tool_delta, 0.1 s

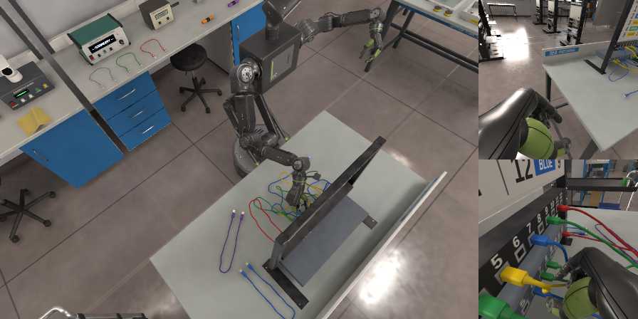R 225 1200 400, 42 78 -46, -74 -1 -68, 17, tips 15 27 125, 14 73 126, 7 44 74, -10 40 66, -22 39 59. L 625 1038 1206, -54 77 -34, -54 -1 84, 14, tips 15 -26 124, 15 -67 126, 7 -44 74, -10 -40 66, -21 -39 60. Base. Camera 1322, -5 87 49, 100 6 0

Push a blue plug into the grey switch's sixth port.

R483501460500500500501t500500500i501499500m500500500r500500500l500500500 L500501500500500500499t500500500i500500500m500500500r500500500l500500500 B500500500
